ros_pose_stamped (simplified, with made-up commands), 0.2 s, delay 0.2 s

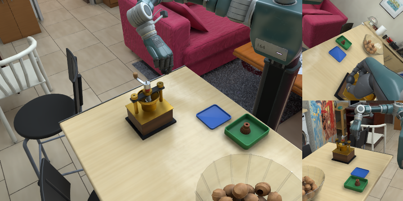R 454 -215 183, 0 0 -100, 1 100 0, 10, tips 16 30 124, 16 65 125, 6 44 63, -10 43 56, -22 42 51. Camera 1013 424 796, -45 -59 -67, -76 65 -7
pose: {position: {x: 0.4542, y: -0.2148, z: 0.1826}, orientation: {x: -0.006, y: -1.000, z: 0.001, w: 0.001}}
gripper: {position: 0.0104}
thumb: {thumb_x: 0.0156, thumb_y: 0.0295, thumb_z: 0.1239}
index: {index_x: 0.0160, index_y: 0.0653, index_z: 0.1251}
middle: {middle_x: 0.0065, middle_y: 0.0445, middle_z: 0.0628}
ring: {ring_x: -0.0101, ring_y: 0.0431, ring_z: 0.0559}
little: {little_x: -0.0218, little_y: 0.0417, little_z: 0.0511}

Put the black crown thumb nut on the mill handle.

pose: {position: {x: 0.5282, y: -0.1928, z: 0.2461}, orientation: {x: 0.145, y: -0.989, z: 0.001, w: 0.003}}
gripper: {position: 0.0000}
thumb: {thumb_x: 0.0161, thumb_y: 0.0388, thumb_z: 0.1213}
index: {index_x: 0.0172, index_y: 0.0552, index_z: 0.1223}
middle: {middle_x: 0.0065, middle_y: 0.0445, middle_z: 0.0627}
ring: {ring_x: -0.0103, ring_y: 0.0434, ring_z: 0.0556}
little: {little_x: -0.0211, little_y: 0.0409, little_z: 0.0519}
